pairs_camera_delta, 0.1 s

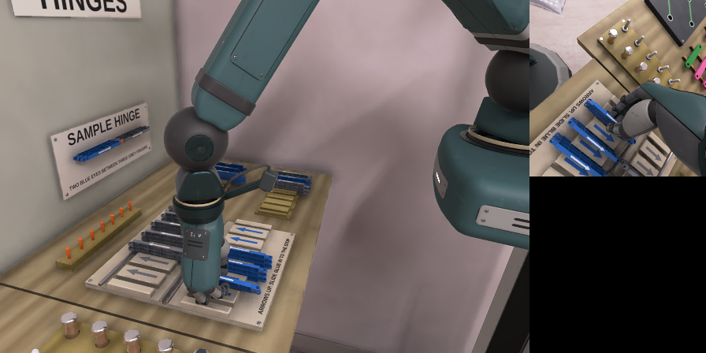R -69 157 542, 11 49 86, -22 86 -46, 6, tips 15 36 125, 24 57 126, 6 56 126. Base. Camera 414, 4 -91 -41

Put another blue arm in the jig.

position x=+1 y=-2 z=+4 rotation rx=+0.0 ry=+0.9 rz=+0.4 grip=+11 thumb thumb_x=+0 thumb_y=-6 thumb_z=+0 index index_x=+0 index_y=+6 index_z=+0 middle middle_x=+0 middle_y=+7 middle_z=+0 | base forward=+0 left=+0 turn_left=+0.0
